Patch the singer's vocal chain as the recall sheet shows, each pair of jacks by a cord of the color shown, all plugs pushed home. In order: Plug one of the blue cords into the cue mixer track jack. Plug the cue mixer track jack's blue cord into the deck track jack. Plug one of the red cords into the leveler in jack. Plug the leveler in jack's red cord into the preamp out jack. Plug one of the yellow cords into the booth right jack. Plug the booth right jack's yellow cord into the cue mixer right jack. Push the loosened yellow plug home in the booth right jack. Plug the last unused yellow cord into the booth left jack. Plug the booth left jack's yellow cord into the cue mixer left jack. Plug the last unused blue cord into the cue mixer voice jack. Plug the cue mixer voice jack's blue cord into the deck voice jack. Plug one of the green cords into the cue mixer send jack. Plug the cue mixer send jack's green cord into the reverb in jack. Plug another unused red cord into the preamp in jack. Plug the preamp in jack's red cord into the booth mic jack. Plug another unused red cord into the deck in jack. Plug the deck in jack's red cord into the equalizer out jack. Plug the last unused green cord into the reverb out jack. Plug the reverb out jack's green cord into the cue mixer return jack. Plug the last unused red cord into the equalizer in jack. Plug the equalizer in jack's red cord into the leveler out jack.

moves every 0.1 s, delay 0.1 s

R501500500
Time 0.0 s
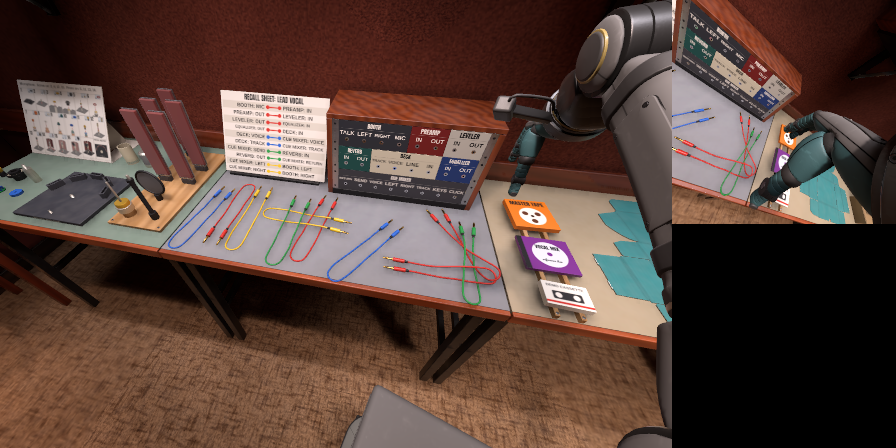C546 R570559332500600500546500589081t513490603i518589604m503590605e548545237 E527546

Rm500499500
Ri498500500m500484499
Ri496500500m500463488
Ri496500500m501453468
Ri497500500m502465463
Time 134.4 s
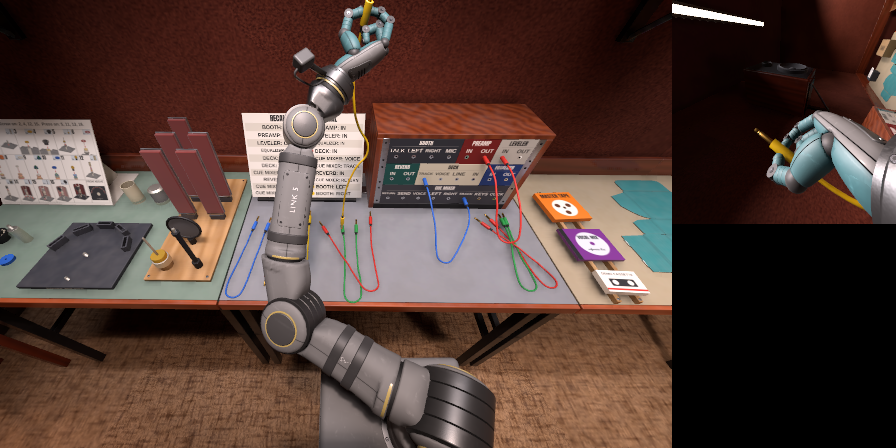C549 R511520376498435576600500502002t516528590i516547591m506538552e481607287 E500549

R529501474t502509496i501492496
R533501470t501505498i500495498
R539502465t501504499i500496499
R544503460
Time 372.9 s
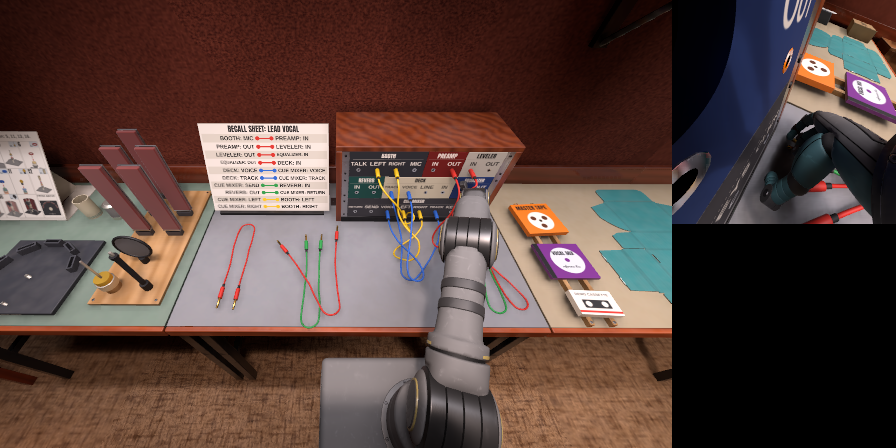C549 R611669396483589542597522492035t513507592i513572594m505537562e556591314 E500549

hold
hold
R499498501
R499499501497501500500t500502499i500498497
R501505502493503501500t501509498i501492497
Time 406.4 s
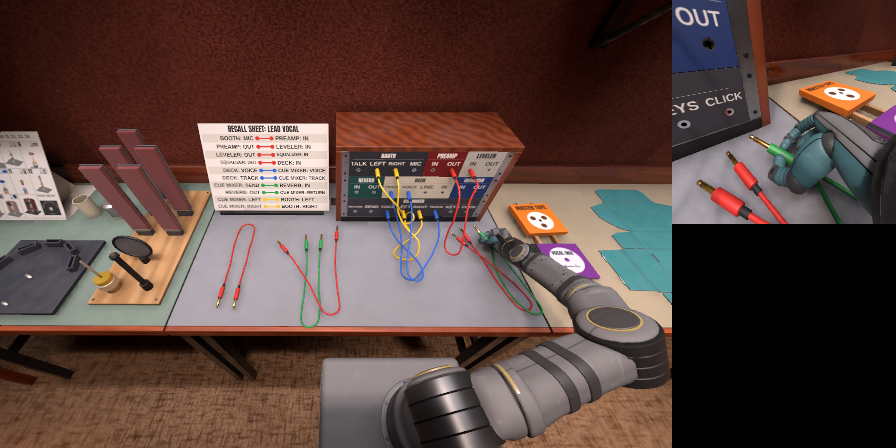C549 R621669380458571556581501559003t514527591i516547592m505538553e599597272 E500549

R529447475514495511500t501507497i501494496
R524443472516495512500t502508496i502493495
R516441469518495514500t502509496i502492495
R510440469519494515500t502510496i502491494
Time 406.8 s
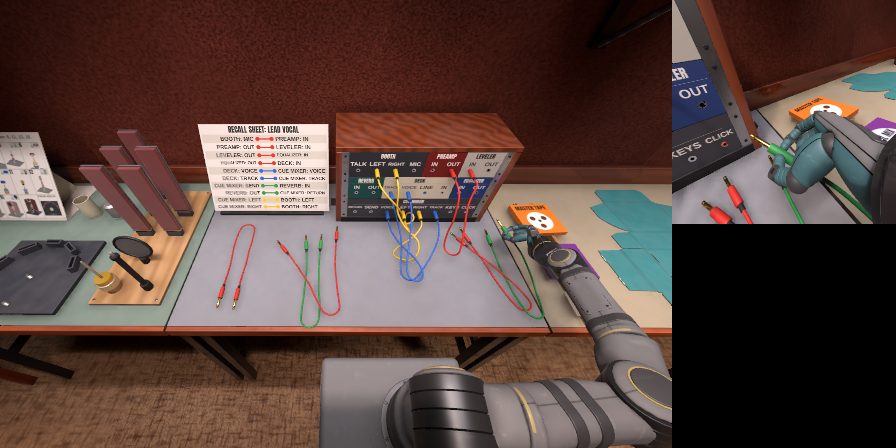C549 R629653372448558563578502563003t515528590i516547591m505538553e603609256 E500549

R506440469519494517500i501490494
R503440471519493518500t502510495i499490493
R501439473520493519500e495521483
R499438475520492520500e496518489
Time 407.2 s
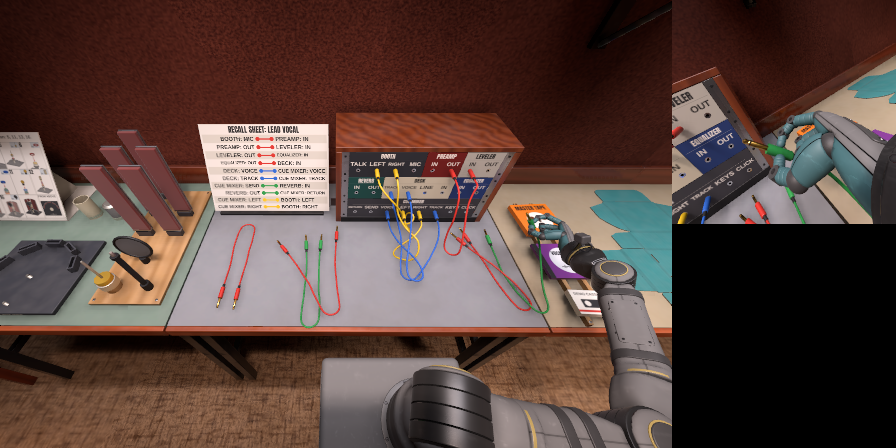C549 R631632362436534569573502568002t514528591i522546591m505538553e602616245 E500549

R497438477520492520500e496517492
R495437479519492521500e497512495
R494437481518493522500t505511495i497490494e497511496
R493436483518493522500e498507498
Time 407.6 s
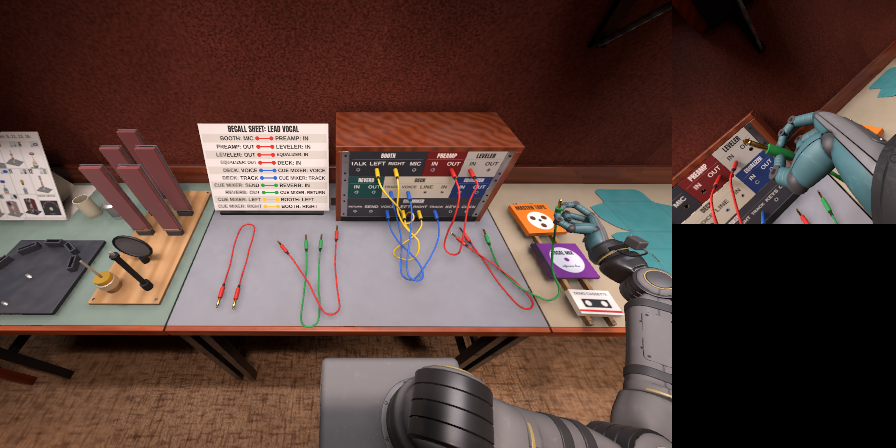C549 R630611354426503567567501574002t513528591i521546591m505538553e600621242 E500549

R492436484517493522500e499505499
R491435484516493521500t503510495i502491495
R491435484515493521500
R491435484514493520500
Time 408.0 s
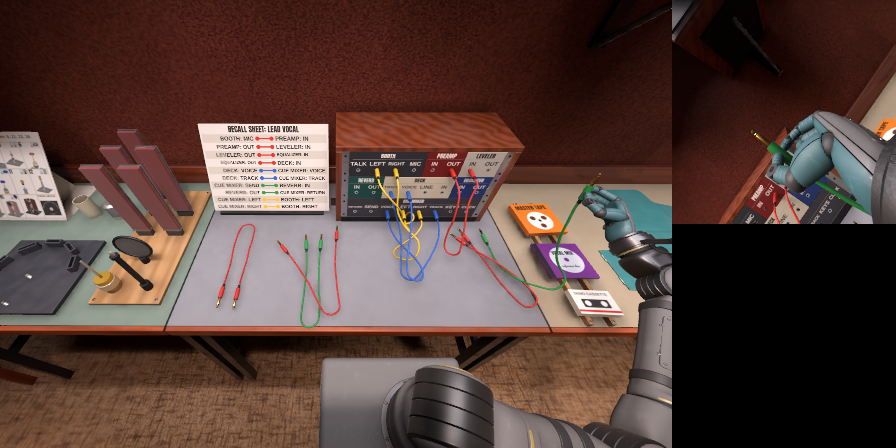C549 R628589348424472559561502580002t516528590i516547592m505538553e600623241 E500549

R490435485513494520500i500490493
R491435485512494518500
R491435484510495517500
R491435484509496515500
